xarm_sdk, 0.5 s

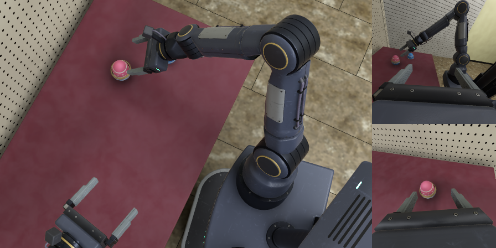R 519 -365 946, 74 13 -66, 17 -98 0, 87. L 415 36 1130, -36 -90 -23, -93 32 18, 110. Camera 237 42 2116, 7 -22 -97, -96 -29 0
right.set_servo_cartesian([518.6, -365.2, 945.9, 180.0, -48.8, 10.0])
right.set_gripper_position(672)
left.set_servo_cartesian([414.5, 36.0, 1130.4, 141.7, -73.0, -72.1])
left.set_gripper_position(850)

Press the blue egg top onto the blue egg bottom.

right.set_servo_cartesian([444.4, -427.4, 941.0, 179.9, -48.3, 2.1])
left.set_servo_cartesian([414.5, 35.9, 1130.5, 141.9, -73.1, -72.3])
